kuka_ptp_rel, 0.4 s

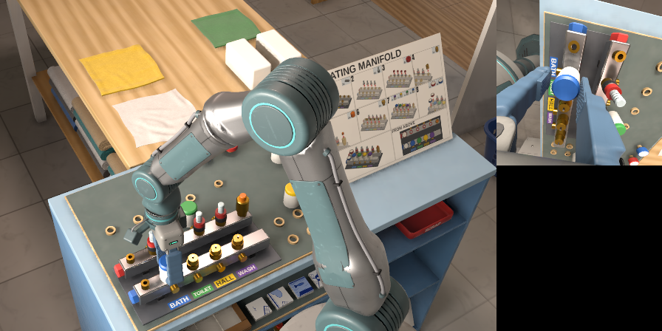R joints -26 21 125 0 35 122, 414 187 91, -1 0 -100, 99 -10 -1, 47. Torso joints 214. Base. Camera -330 502 1172, 59 -40 -70, -52 -85 5

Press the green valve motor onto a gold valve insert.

PTP_REL {A1 0.23, A2 -2.59, A3 -1.42, A4 -0.01, A5 4.00, A6 -0.21}
